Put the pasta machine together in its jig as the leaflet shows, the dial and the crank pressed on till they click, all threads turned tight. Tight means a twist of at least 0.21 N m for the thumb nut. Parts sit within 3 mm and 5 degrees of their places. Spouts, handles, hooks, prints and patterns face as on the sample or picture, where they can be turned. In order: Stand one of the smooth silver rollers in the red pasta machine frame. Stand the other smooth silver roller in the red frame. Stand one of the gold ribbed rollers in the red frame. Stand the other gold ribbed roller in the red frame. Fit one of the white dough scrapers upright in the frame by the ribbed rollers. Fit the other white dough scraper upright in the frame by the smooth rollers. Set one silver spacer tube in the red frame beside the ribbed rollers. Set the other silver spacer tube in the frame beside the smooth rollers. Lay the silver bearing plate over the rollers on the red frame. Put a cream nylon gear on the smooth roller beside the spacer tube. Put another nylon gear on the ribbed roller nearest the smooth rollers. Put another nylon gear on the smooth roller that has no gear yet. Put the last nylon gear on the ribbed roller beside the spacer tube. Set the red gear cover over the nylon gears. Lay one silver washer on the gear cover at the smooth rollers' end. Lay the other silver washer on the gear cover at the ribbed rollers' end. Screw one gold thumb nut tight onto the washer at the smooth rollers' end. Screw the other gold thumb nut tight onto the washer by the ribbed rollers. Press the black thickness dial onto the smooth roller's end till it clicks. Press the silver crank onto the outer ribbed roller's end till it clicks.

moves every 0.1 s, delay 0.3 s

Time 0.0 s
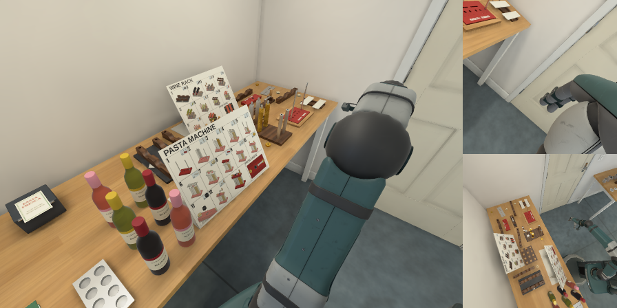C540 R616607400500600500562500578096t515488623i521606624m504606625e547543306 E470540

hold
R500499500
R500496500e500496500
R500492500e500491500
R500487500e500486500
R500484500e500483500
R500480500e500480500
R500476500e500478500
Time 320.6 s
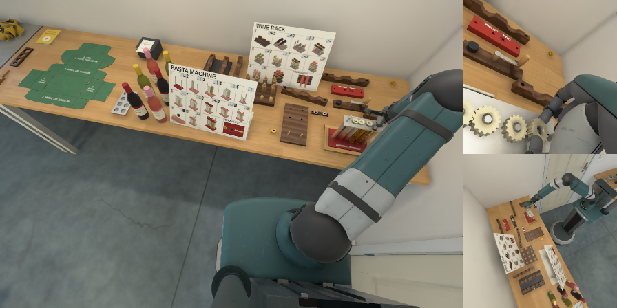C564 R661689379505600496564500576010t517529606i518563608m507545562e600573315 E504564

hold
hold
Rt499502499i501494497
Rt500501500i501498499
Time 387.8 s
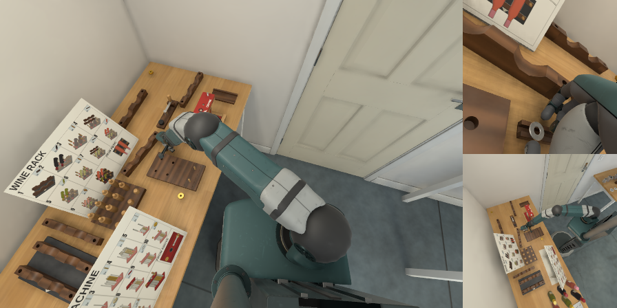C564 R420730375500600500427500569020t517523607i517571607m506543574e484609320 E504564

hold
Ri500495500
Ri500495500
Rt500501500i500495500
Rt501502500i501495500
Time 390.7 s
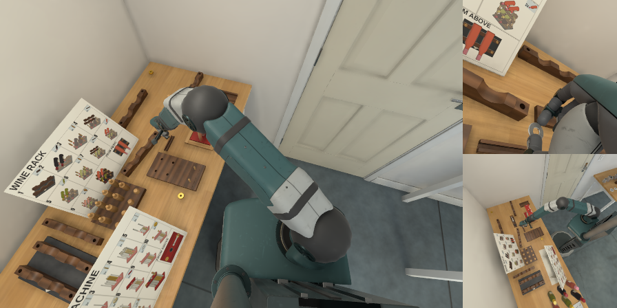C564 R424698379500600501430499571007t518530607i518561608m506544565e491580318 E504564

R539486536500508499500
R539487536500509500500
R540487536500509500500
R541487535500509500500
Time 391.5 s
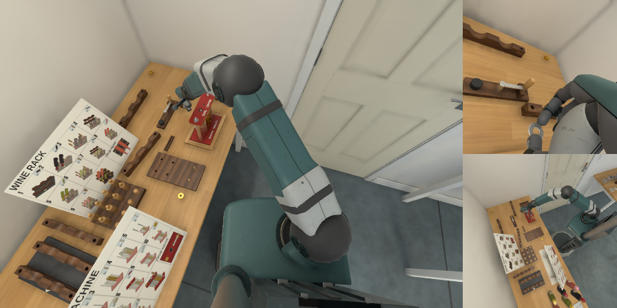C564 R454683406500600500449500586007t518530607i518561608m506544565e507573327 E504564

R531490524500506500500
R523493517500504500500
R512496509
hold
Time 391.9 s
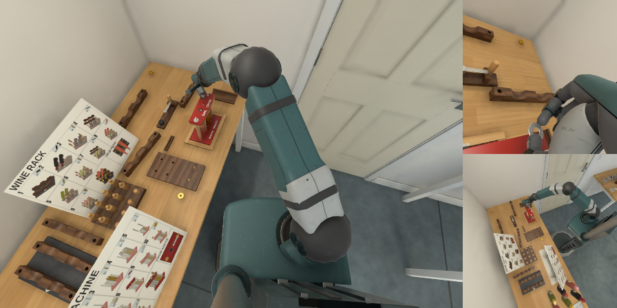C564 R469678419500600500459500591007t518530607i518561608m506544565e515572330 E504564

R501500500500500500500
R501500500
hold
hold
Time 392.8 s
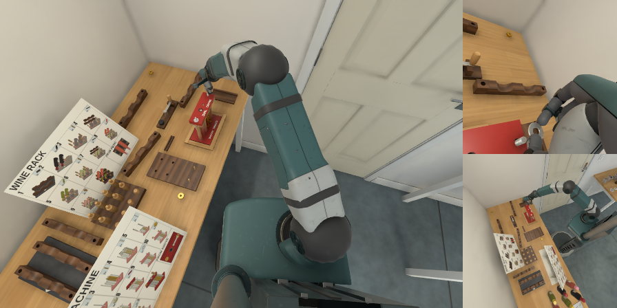C564 R474679421500600500461500592007t518530607i518561608m506544565e516573331 E504564

R500505500
R500504500
R500504500
hold
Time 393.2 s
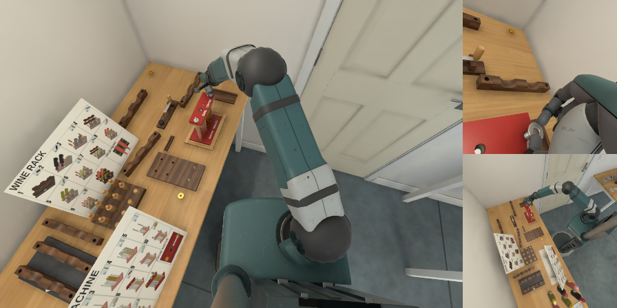C564 R474683421500600500461500592007t518530607i518561608m506544565e516575332 E504564

hold
hold
R500502500
R500506500
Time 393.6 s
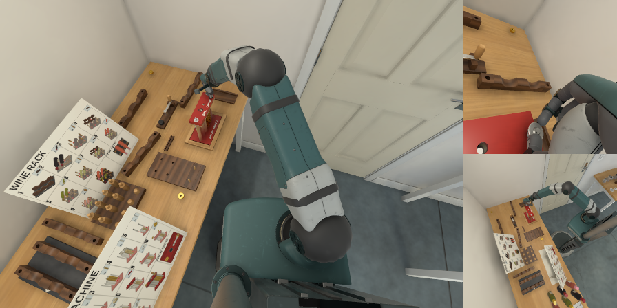C564 R474684421500600500461500592007t518530607i518561608m506544565e516576332 E504564

R500507500
R501506500
R501504500
hold
hold
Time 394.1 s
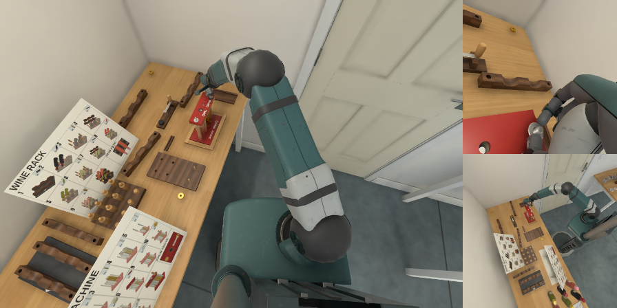C564 R474686421500600500461500592007t518530607i518561608m506544565e515577333 E504564

hold
Rt500502499i500497499
Rt500499500i500499500
Rt500498500i500502500
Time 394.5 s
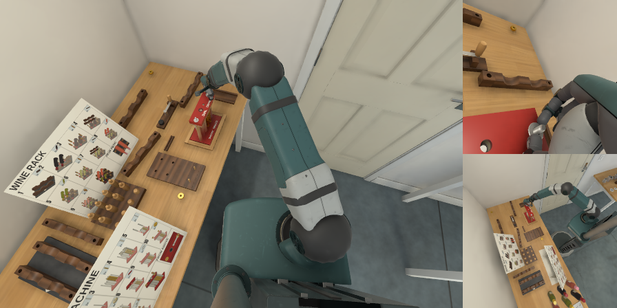C564 R475687421500600500461500592007t518530607i518561608m506544565e515577333 E504564

Rt500495501i500505500
Rt499493500i499510500m500500502
Rt499495499m500499505
Ri499504499m500500506
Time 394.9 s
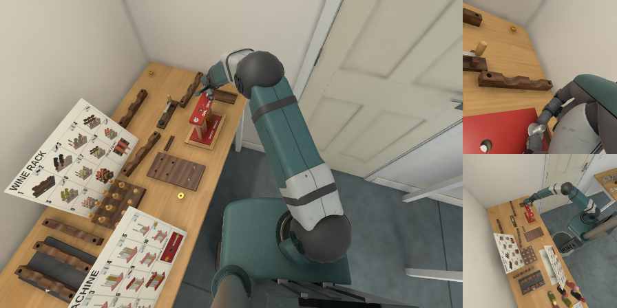C564 R475687421500600500461500592009t518529607i518562608m506544565e515577333 E504564

Rm500500506
R500497499m500500504
R500491499m500500503
R500484500
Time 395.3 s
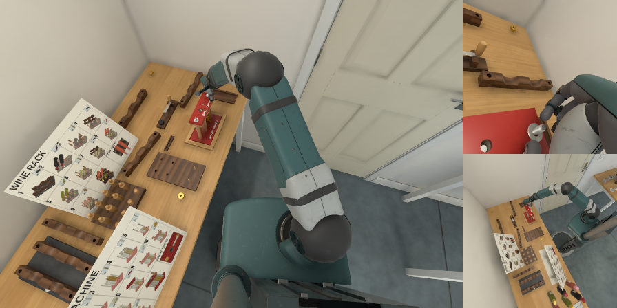C564 R475687421500600500461500592019t517523606i517570608m506544570e515577333 E504564

R500479500m500500501
R500478500
R500481500
R500487500
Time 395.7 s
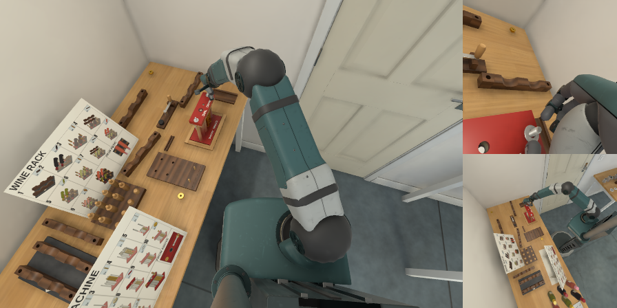C564 R474682421500600500461500592019t517523606i517570607m506544574e516574332 E504564

hold
hold
R500500500
hold
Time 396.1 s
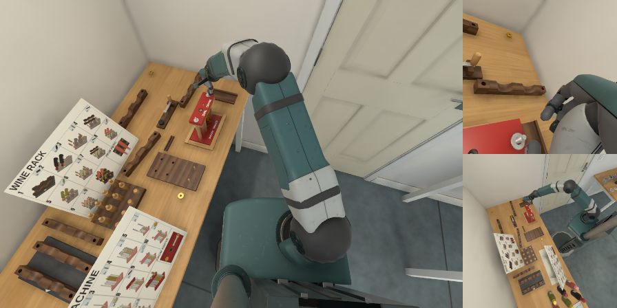C564 R474676421500600500461500592019t517523606i517570607m506544574e517570330 E504564

Rt500500501i500501502m500500501
Rt501495509i500508511m499501512
Rt501483516i501521517m499513534
Rt501472515i505529513m499544546
Rt499472507i506521505m501557535
Rt498483501i503509500m501545515
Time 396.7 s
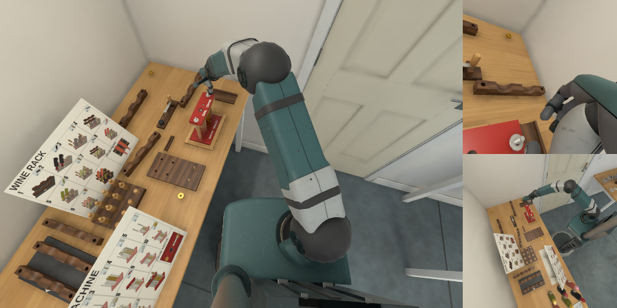C564 R474675421500600500461500592025t517520612i516577616m506544583e517570330 E504564

Rt498492499i503505499m501524502
hold
hold
hold
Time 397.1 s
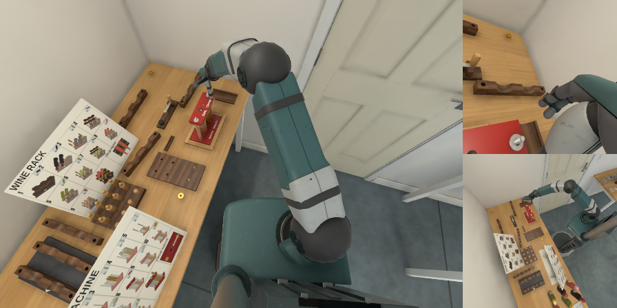C564 R474675421500600500461500592096t516490624i522603625m506600626e517570330 E504564

R499495495t499511501i500488501m500489499
R497492489500499500500
R493493478500497500500t500514501i500488500m500489500
R489498468500496500500t500512500i500489500m500487500
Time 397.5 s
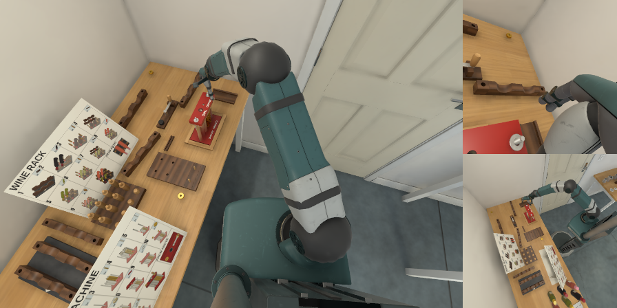C564 R474675420500600500461500592096t515491624i524602625m506603625e517570330 E504564

R486502459500495500500t500512500i500488500m500488500
R483503452500493500500t500512500i500488500m500488500
R482503448500493500500t500511500i500489500m500489500
R482503447499492500500t500501500i500499500m500499500
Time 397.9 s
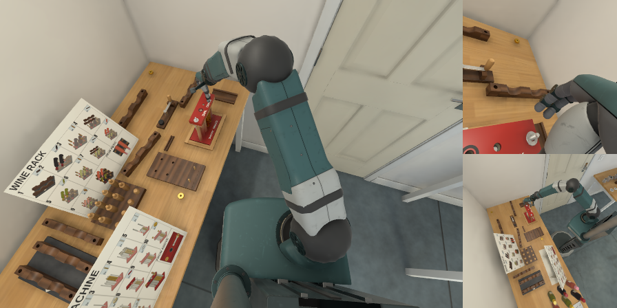C564 R470674408500600500457500590063t515508625i523585626m506586625e515563324 E504564

R482503447499492500500t500505499i500498499m500497499
R482503447499492500500t500503500i500498500m500497500
R482503447500492500500
R483503446500491500500t500502500i500498500m500499500
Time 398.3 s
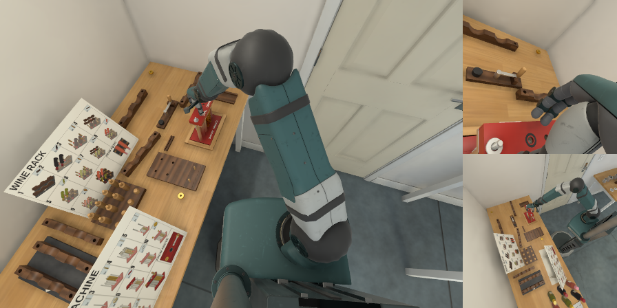C564 R463675387500600501447500585048t515516624i523578625m506579625e512555316 E504564

R484503446499491500500t500500499i501500500
R484503446499491500500t500501500i500499500m500499500
R485503446499490500500
R486503445500489500500
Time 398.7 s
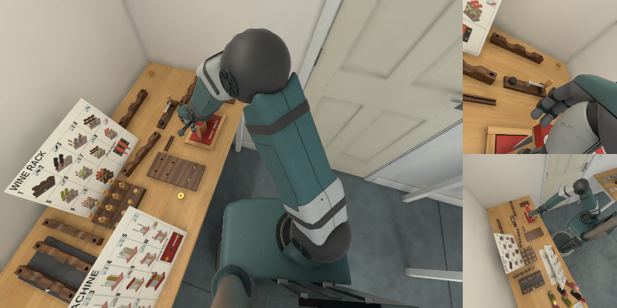C564 R457676365500600501437499578041t515519624i524575625m506576625e508550307 E504564

R486503444500489500500
R486503444499489500500t500499500
R487506445499489500500
R487510446499489500500
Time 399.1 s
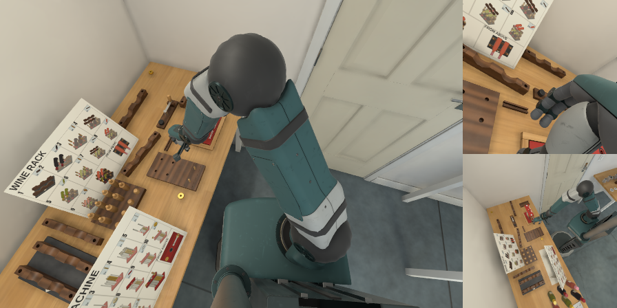C564 R451677343500600501426499567039t515520624i524574625m506574625e505547299 E504564

R488520450499489500500
R489529456500490500500
R492540466500492500500
R494548477500495500500
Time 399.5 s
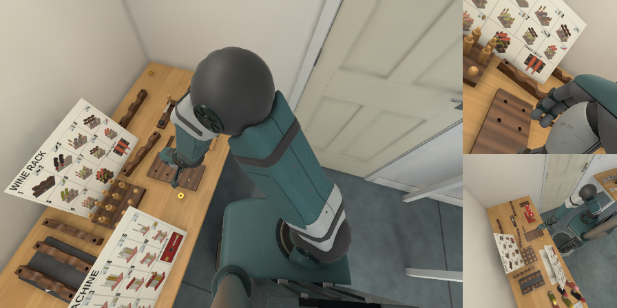C564 R446682322500600500416500555040t515519624i524574625m506574625e498547292 E504564

R496551487
R498549494500499500500
R500539498
R501528499
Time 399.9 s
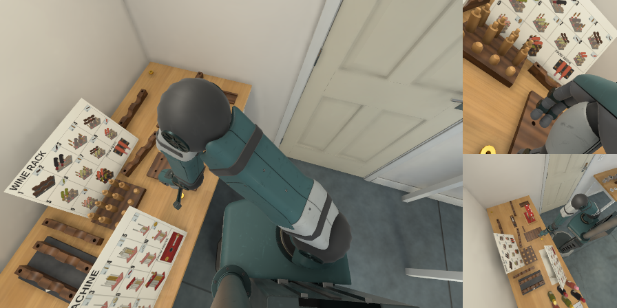C564 R444700312500600500412500548040t515519624i524574625m506574625e485561294 E504564

R500514499
hold
R500500500
hold
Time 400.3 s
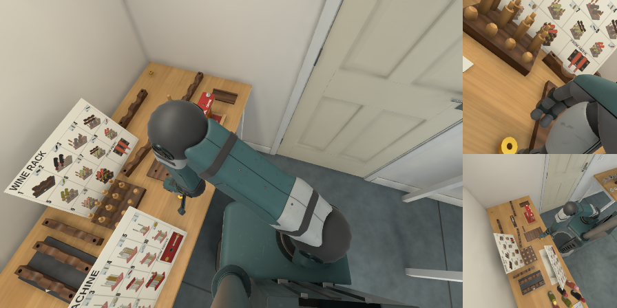C564 R444713311500600500412500547040t515519624i524574625m506574625e479573297 E504564

hold
R500509500
R501519500
R501527500
R500528500
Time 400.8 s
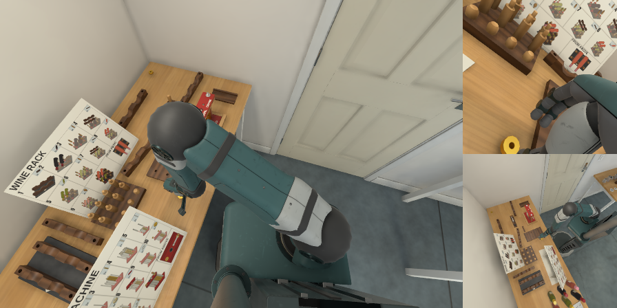C564 R444714312500600500412500547040t515519624i524574625m506574625e478574297 E504564

R500524500
R501517500
R501509500
hold
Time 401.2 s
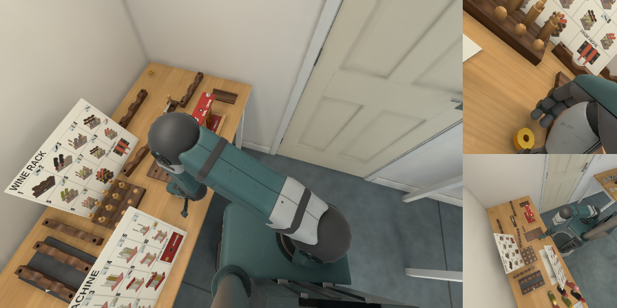C564 R444725311500600500412500547040t515519624i524574625m506574625e474584299 E504564

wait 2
Rt500505500i500495500m500496500
R500500500
Rt500505500i500495500m500496500
Rt500505500i500495500m500496500
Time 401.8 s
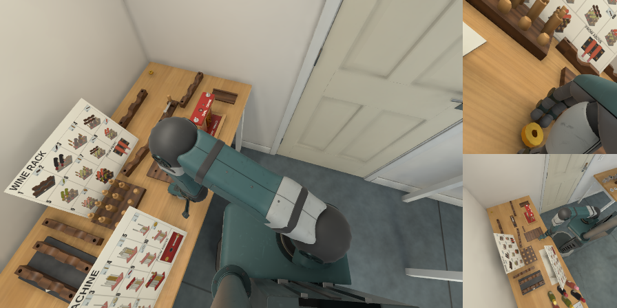C564 R444727311500600500412500547040t515519624i523574625m506574625e474587300 E504564

Rt500504500i500495500m501496500
Rt500505500i500495500m501496500
Rt500505500i500495500m500496500
Rt500500499i500500499m500496500
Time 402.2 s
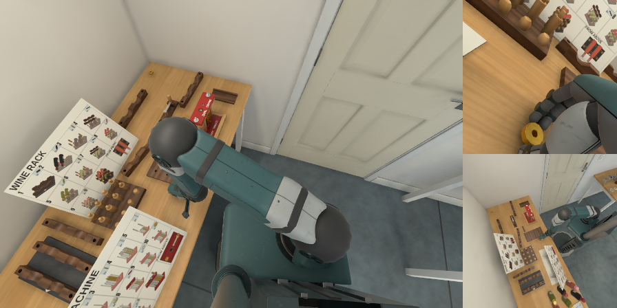C564 R444727311500600500412500547027t515525625i524567625m506569625e474587300 E504564

Ri500500499m500496500
Rm500495500
Rt500504500i500498500m500500499
Rt500509499i500497500m500500499
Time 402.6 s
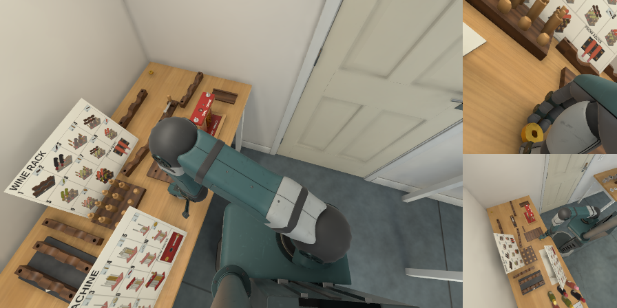C564 R444727311500600500412500547023t515527624i524565625m507564625e474587300 E504564

R500498500
R500496500i499497499m500498499
R500492500i499495499m499496499
R500488500t501508498
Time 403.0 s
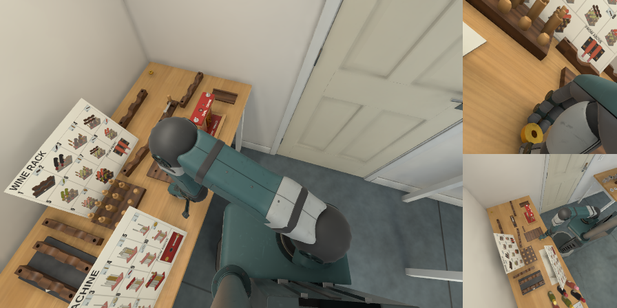C564 R444727311500600500412500547021t515528624i524564625m507564625e474587300 E504564

R500485500
R500485500t501509498i499494498m500496499
R500488499
hold
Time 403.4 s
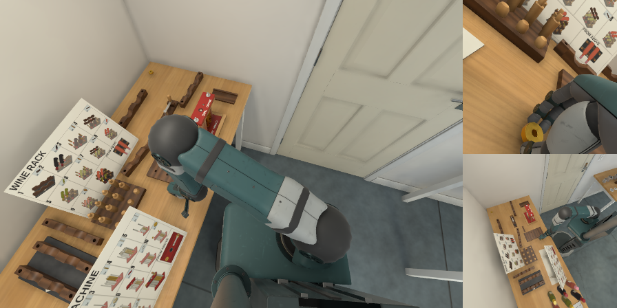C564 R444724312500600500412500547020t515529624i524564626m506563625e475582299 E504564

hold
hold
R500489501
R501476502500501500500
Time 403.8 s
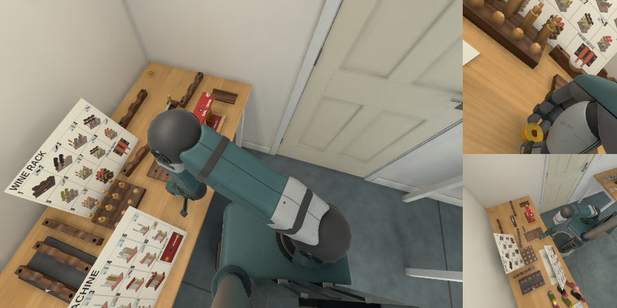C564 R444720311500600500412500547020t515529624i524564625m506563625e476579299 E504564

R501463506500502500500
R502456511500503500500
R504455521500505500500
R506458531500507500500t502511497i499493498m500496498
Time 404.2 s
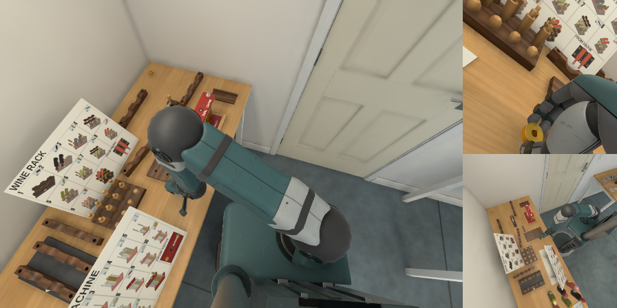C564 R444714312500600500412500548020t515528624i524564625m506563625e480571297 E504564

R508466540500509500500t502513497m500495498
R509473546500510500500i499492498
R510479550500511500500
R511482552500511500500
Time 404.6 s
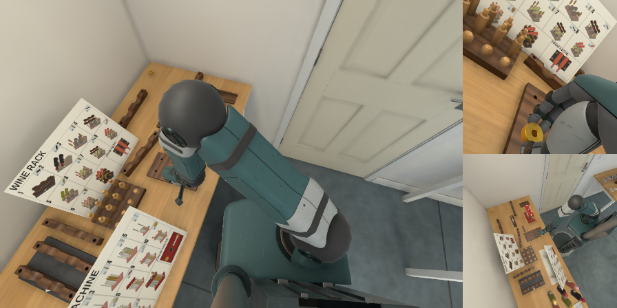C564 R446696322500600500416500555020t515529624i524564625m506562625e491557298 E504564

R512483552500510500500
R512483552500510500500
R513483552500510500500t502511497i499493498m500496499
R514483552500509500500t502512497
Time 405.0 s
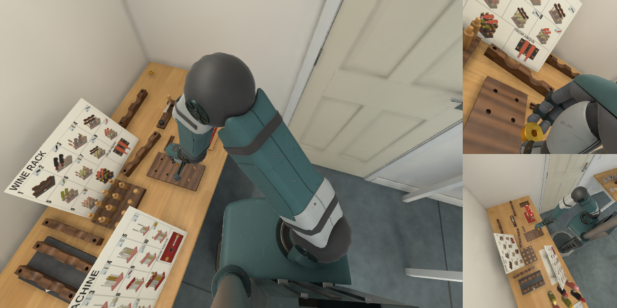C564 R450688341500600500426500567019t515529624i524564625m506562625e500553303 E504564

R515483551501509500500t501511497
R516483550501508500500t501510497i499494498m500497498
R516483549500508500500
R515484546500507500500t502509498m500497499
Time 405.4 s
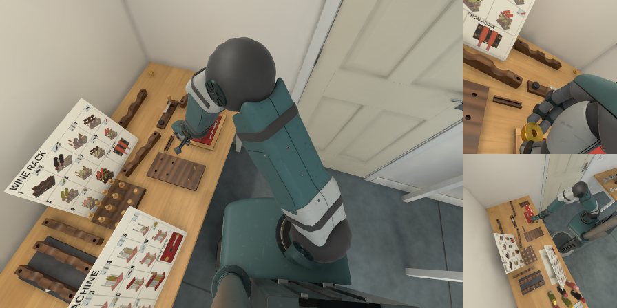C564 R454681362500600500436500577019t515529624i524564625m506562625e506552309 E504564

R512488536500506500500
R509491526501504500500
R505494514
hold
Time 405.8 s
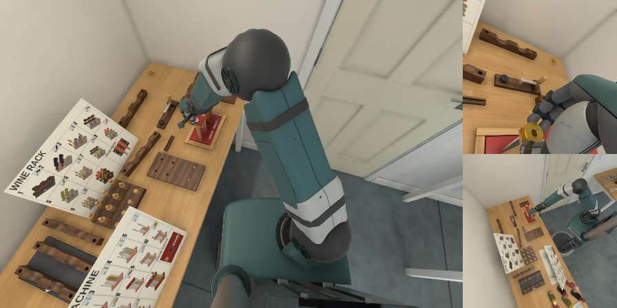C564 R460674381500600500445500583020t515529624i524564625m506563625e511553313 E504564

hold
hold
R502506497
R504512495
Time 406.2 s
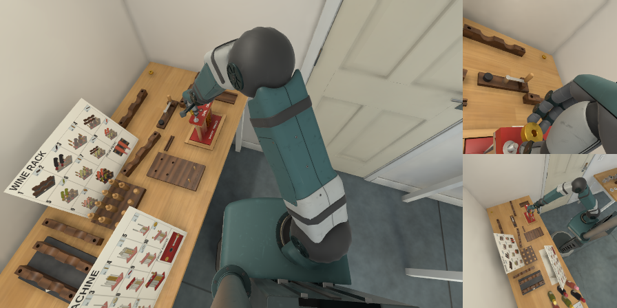C564 R462672386500600500447500585020t515528624i524564625m506563625e512554314 E504564

R503513496
R501510498
R500508499
R500505500
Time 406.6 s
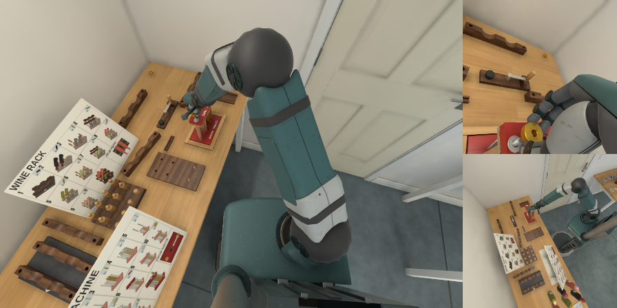C564 R463676385500600500447500585020t515528624i524564625m506562625e511555315 E504564

R500504500
R501504500
hold
hold
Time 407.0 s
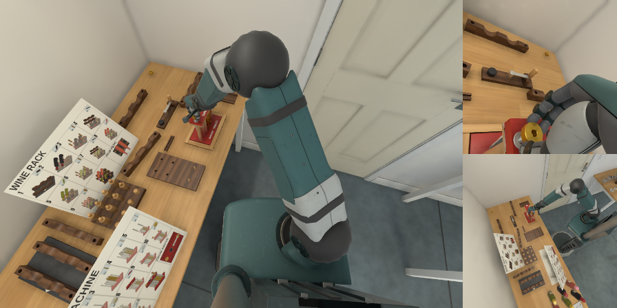C564 R463678385500600500447500585020t515528624i524564625m506562625e511557316 E504564

hold
R500503500
R500505500
R500504500
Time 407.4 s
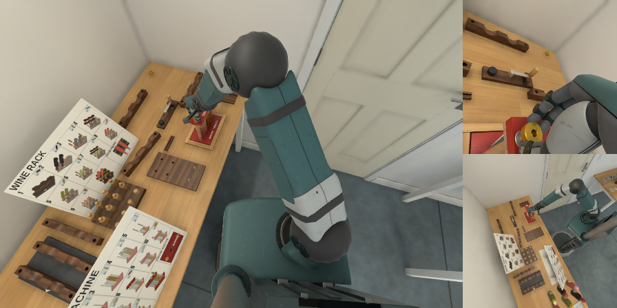C564 R463679385500600500447500585020t515528624i524564625m506562625e510557317 E504564

R500501500
Rt501511497i498493498
Rt500509498i498494498m500498499
Rt500507498i499495499
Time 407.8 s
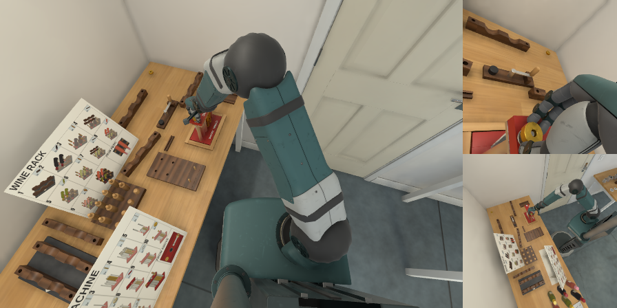C564 R463680385500600500447500585021t515527625i524564625m506562625e510558317 E504564

Rt500502500i500498500m500499500
Rt500499500i501501500m500501500
Rt500497500i500503500m500503500
Rt500495500i500505500m500505500
Rt500493500i500508500m500509500
Rt500496500i500505500
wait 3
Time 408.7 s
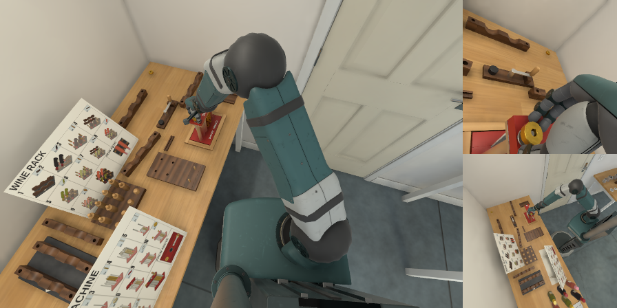C564 R463681385500600500447500585034t515522625i524571625m507570625e510558317 E504564

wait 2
R491499500500499500500
R482499502500497500500
R480499505
R485500509t500501500
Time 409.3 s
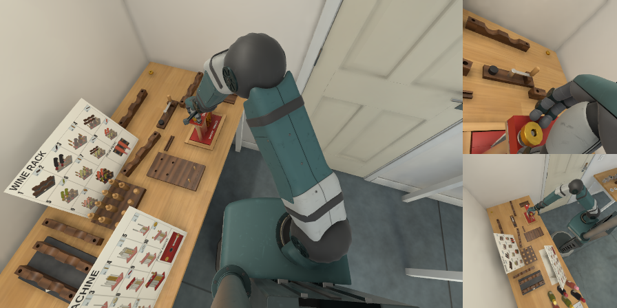C564 R462680385500600500446500584036t515521625i524572625m507572625e509558317 E504564

R491500513t500503499
R495500516500501500500t499505499
R501500517500502500500t497507499
R508500516500502500500t495507499
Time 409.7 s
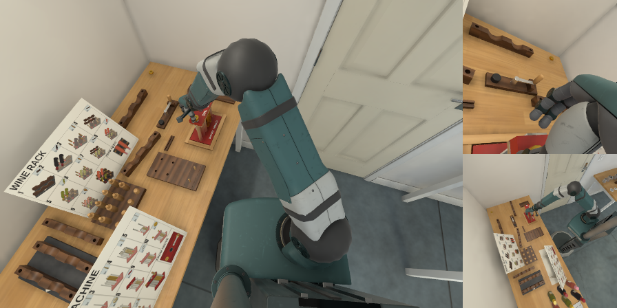C564 R455680388500600500444500583041t518516625i524572625m507572625e507561319 E504564

R514500511501502500500t492505499
R517501505500502500500t491501500
R516501498500502500500t493497500
R514501493t495495501
